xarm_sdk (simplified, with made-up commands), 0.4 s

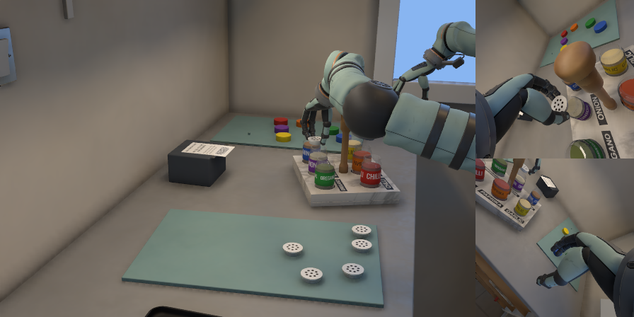R 632 -240 147, 0 0 -100, 80 61 0, 54, tips 13 6 105, 20 72 105, 5 73 105. L 667 118 125, 1 -1 -100, -97 25 -1, 33, tips 13 -16 105, 20 -62 106, 6 -62 105. Base. Camera -95 1113 530, 67 -65 -35, -70 -72 -1
right.set_servo_cartesian([631.6, -240.1, 146.5, 179.8, 0.0, 127.3])
right.set_gripper_position(570)
right.move_thumb(13.0, 5.6, 104.9)
right.move_index(20.3, 72.0, 105.3)
right.move_middle(5.4, 72.7, 105.1)
left.set_servo_cartesian([667.0, 117.8, 124.8, -179.4, -0.2, -104.4])
left.set_gripper_position(352)
left.move_thumb(13.1, -16.2, 104.6)
left.move_index(19.8, -62.0, 105.6)
left.move_middle(5.5, -62.3, 105.4)
base.move(0.0, 0.0, 0.0)

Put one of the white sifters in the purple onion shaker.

right.set_servo_cartesian([631.2, -239.6, 146.4, 179.8, 0.0, 127.3])
right.set_gripper_position(577)
right.move_thumb(13.1, 4.7, 104.9)
right.move_index(20.3, 72.2, 105.3)
right.move_middle(5.3, 72.7, 105.0)
left.set_servo_cartesian([665.2, 107.8, 121.5, -179.4, -0.2, -104.9])
left.set_gripper_position(319)
left.move_thumb(13.3, -19.1, 104.3)
left.move_index(19.6, -61.1, 105.5)
left.move_middle(5.5, -60.6, 105.1)
